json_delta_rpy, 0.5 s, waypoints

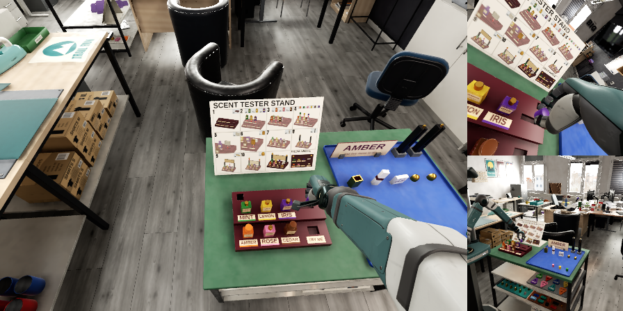R 201 546 139, 1 0 -100, 27 96 0, 11, tips 16 33 124, 21 58 125, 3 59 126. Base. Head 87 53. Camera -56 247 776, 3 61 -80, 100 -5 0

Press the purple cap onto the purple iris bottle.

{"arm": {"position": {"x": -57.6, "y": 15.7, "z": 9.6}, "rotation": {"roll": -0.1, "pitch": 0.0, "yaw": 5.6}, "grip": 0.00, "thumb": {"thumb_x": 3.0, "thumb_y": 27.8, "thumb_z": -11.9}, "index": {"index_x": -1.4, "index_y": -16.8, "index_z": -7.4}, "middle": {"middle_x": 1.4, "middle_y": -10.8, "middle_z": -5.0}}}
